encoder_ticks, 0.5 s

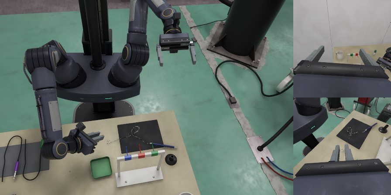R joints -25 56 -24 72 45 91 39, 462 29 103, -51 62 -60, 71 70 11, 15. L joints 11 -49 -7 129 40 21 111, 328 332 412, 100 0 -9, 0 -100 -8, 110. Torso joints 487. Camera 954 116 1054, -58 11 -80, 8 99 8
1766,2690,1770,2869,2556,3084,2494,15,2177,1490,1973,3515,2503,2283,3307,110,487

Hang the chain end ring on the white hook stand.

1745,2837,1765,2758,2508,3108,2490,15,2175,1490,1972,3516,2504,2283,3306,110,488
